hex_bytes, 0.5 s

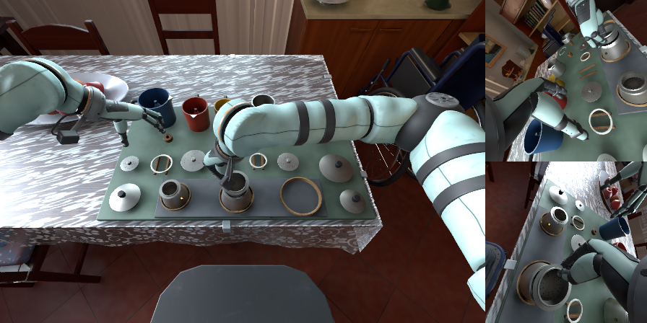R -42 450 228, 26 96 -14, -83 29 48, 0, tips 12 34 104, 15 43 105, 3 43 105. L -242 400 319, 0 100 0, -87 0 -50, 77, tips 13 5 105, 18 -84 105, 3 -84 105. Head 0 49. Camera 1320, 0 85 52, 100 0 0

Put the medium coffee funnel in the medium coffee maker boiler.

800815863800800800FE17DA72F8517FA8A88427F98268118008008008008008000BE800800800800800800800800800800800
